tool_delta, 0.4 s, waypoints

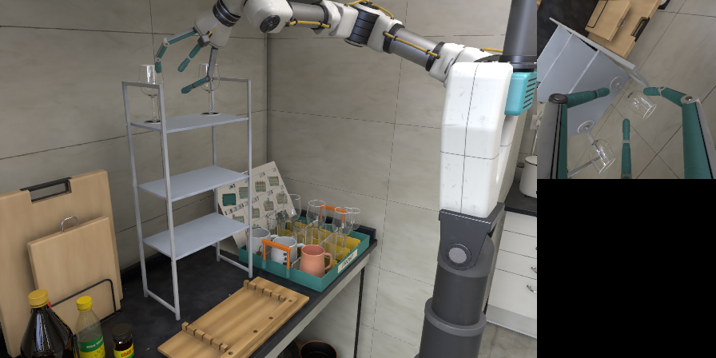R -235 58 1030, -65 65 39, -56 -76 34, 74, tips 0 -44 199, 38 21 199, -38 21 200. Base. Camera 746, 0 31 95, 100 -1 0

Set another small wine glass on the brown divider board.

R485550586499497503501t500500500i500500500m500500500 B500500500
